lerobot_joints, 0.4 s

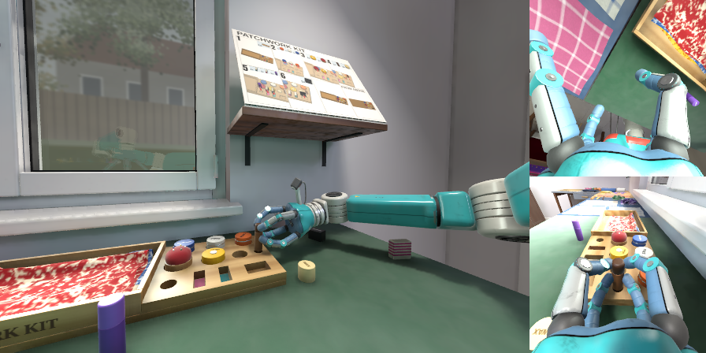R joints 22 65 -24 94 -33 55 -134, 473 -277 849, 25 95 -18, 67 -30 -68, 21, tips 0 -16 122, 18 0 122, 0 18 123, -17 0 123. L joints 88 67 -58 108 -77 102 35, 441 250 969, 0 1 -100, 88 -47 0, 67, tips 0 40 124, 96 0 109, 0 -40 123, -96 0 109. Torso joints 326. Base. Head -36 2. Camera 152 -53 985, 81 -59 -4, -59 -81 0
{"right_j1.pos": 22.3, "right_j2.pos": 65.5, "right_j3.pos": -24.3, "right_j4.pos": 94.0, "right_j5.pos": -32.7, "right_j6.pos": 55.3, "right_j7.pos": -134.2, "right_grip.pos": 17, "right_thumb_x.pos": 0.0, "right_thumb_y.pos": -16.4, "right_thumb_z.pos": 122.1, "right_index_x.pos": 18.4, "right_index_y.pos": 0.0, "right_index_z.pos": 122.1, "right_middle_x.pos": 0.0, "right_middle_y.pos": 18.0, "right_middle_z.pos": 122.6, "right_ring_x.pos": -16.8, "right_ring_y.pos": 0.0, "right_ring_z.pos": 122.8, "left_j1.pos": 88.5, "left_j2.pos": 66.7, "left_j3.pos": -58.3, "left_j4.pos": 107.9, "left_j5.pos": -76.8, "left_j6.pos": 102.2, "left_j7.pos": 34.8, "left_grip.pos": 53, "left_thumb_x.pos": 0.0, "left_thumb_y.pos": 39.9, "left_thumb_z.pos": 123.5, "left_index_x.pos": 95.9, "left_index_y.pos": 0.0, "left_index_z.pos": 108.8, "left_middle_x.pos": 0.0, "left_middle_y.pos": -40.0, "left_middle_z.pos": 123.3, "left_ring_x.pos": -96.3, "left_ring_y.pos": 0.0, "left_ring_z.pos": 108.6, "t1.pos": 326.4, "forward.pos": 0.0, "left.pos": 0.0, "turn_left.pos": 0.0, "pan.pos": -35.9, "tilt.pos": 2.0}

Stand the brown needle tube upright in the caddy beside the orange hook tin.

{"right_j1.pos": 22.1, "right_j2.pos": 65.1, "right_j3.pos": -24.4, "right_j4.pos": 93.5, "right_j5.pos": -32.9, "right_j6.pos": 55.5, "right_j7.pos": -134.6, "right_grip.pos": 5, "right_thumb_x.pos": 0.0, "right_thumb_y.pos": -5.4, "right_thumb_z.pos": 117.0, "right_index_x.pos": 1.4, "right_index_y.pos": 3.0, "right_index_z.pos": 113.1, "right_middle_x.pos": 0.0, "right_middle_y.pos": -1.0, "right_middle_z.pos": 112.9, "right_ring_x.pos": 2.2, "right_ring_y.pos": 3.0, "right_ring_z.pos": 112.8, "left_j1.pos": 88.5, "left_j2.pos": 66.7, "left_j3.pos": -58.3, "left_j4.pos": 107.9, "left_j5.pos": -76.8, "left_j6.pos": 102.2, "left_j7.pos": 34.8, "left_grip.pos": 53, "left_thumb_x.pos": 0.0, "left_thumb_y.pos": 40.0, "left_thumb_z.pos": 123.5, "left_index_x.pos": 96.1, "left_index_y.pos": 0.0, "left_index_z.pos": 108.6, "left_middle_x.pos": 0.0, "left_middle_y.pos": -40.1, "left_middle_z.pos": 123.2, "left_ring_x.pos": -95.8, "left_ring_y.pos": 0.0, "left_ring_z.pos": 108.4, "t1.pos": 326.4, "forward.pos": 0.0, "left.pos": 0.0, "turn_left.pos": 0.0, "pan.pos": -35.9, "tilt.pos": 2.0}
